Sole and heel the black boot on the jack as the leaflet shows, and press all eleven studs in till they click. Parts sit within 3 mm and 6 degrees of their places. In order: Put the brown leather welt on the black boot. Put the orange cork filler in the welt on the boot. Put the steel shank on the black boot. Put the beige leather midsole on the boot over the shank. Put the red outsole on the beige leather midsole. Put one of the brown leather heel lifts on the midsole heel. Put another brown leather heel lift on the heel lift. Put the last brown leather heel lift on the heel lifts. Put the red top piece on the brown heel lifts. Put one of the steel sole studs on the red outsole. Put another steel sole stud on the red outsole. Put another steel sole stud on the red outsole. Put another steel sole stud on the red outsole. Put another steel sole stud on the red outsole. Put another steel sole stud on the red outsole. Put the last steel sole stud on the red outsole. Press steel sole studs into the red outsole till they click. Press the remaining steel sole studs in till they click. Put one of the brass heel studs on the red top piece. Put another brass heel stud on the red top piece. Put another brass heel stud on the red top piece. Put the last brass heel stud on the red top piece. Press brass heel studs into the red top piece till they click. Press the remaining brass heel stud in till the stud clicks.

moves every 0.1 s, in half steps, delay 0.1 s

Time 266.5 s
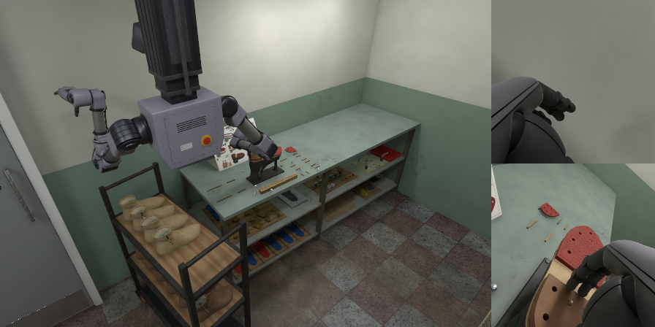C533 R504758678502600500583498556057t514511624i524582625m505584625r488541559l472539553e520699590 L287627588447575540545564438096t515512623i526395624m505394625r484394622l460398603e328686550

Rt501494500r500500505
Rt501495500
hold
hold
hold
R500498500
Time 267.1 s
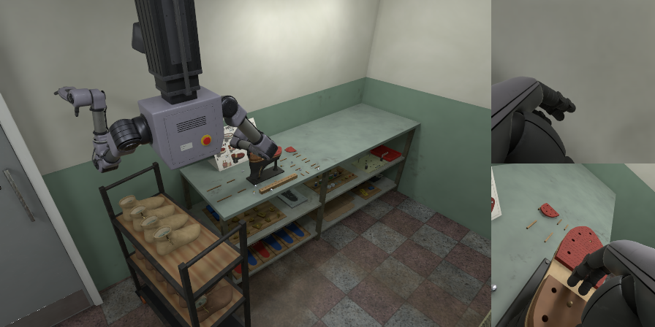C533 R504758678502600500583498556068t516505625i524588625m505587625r489540566l473537559e520699590 L288627588447575540545564438096t515512623i526395624m505394625r484394622l460398603e328686550

R500492500
R500484500t499500500
R500474500t499502500
R500468500
R500470500
